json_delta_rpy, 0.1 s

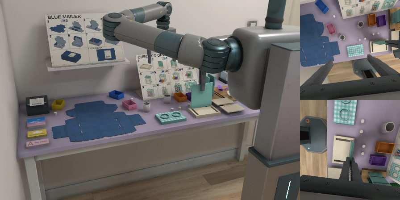R 559 -5 143, 0 -5 -100, 100 -1 0, 5. L 545 257 338, 0 0 -100, 0 -100 0, 128. Base. Camera -877 820 762, 87 -30 -39, -33 -95 1

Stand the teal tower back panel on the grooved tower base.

{"right": {"position": {"x": 0.2, "y": -0.7, "z": -0.2}, "rotation": {"roll": 0.8, "pitch": -0.1, "yaw": 0.0}, "grip": 0.00}}
